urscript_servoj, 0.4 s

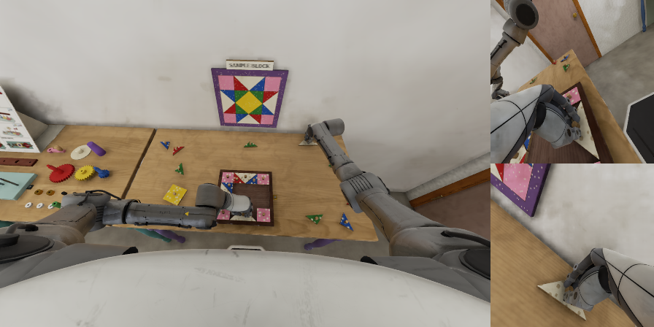R joints 36 23 -19 54 27 -46 8, 774 -345 825, 0 -1 -100, 100 8 0, 6, tips 16 38 135, 26 59 136, 7 60 136, -11 43 72. L joints 26 42 -84 123 21 -45 11, 329 21 830, 1 -2 -100, -14 99 -2, 7, tips 17 -38 134, 26 -64 135, 7 -59 136, -11 -45 65. Torso joints 873. Base. Head 2 57. Camera 125 2 1558, 54 2 -84, 4 -100 0
servoj([0.6203, 0.3934, -0.3402, 0.9361, 0.4710, -0.8091, 0.1447]) # right
rq_move(241) # right
set_thumb([0.016, 0.038, 0.135]) # right
set_index([0.026, 0.059, 0.136]) # right
set_middle([0.007, 0.060, 0.136]) # right
set_ring([-0.011, 0.043, 0.072]) # right
servoj([0.4575, 0.7318, -1.4722, 2.1532, 0.3744, -0.7849, 0.1886]) # left
rq_move(238) # left
set_thumb([0.017, -0.038, 0.134]) # left
set_index([0.026, -0.064, 0.135]) # left
set_middle([0.007, -0.059, 0.136]) # left
set_ring([-0.011, -0.045, 0.065]) # left
set_torso([0.873])
set_base([0.000, 0.000, 0.0000])
set_head([0.0362, 0.9961])

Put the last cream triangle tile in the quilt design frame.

servoj([0.6161, 0.3944, -0.3391, 0.9479, 0.4668, -0.8172, 0.1495]) # right
rq_move(255) # right
set_thumb([0.017, 0.044, 0.132]) # right
set_index([0.025, 0.055, 0.134]) # right
set_middle([0.007, 0.058, 0.134]) # right
set_ring([-0.011, 0.043, 0.069]) # right
servoj([0.4603, 0.7349, -1.4710, 2.1630, 0.3762, -0.7918, 0.1918]) # left
rq_move(180) # left
set_thumb([0.014, -0.025, 0.134]) # left
set_index([0.025, -0.074, 0.135]) # left
set_middle([0.007, -0.073, 0.136]) # left
set_ring([-0.011, -0.044, 0.070]) # left
set_base([0.000, 0.000, -0.0002])
set_head([0.0342, 0.9955])
